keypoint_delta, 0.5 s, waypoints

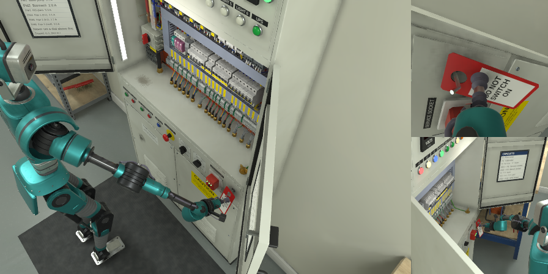R 121 1261 699, 80 33 50, 9 76 -65, 0. Camera 2087, 2 77 64, 100 -2 0

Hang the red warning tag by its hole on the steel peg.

R501501502497470525504531474
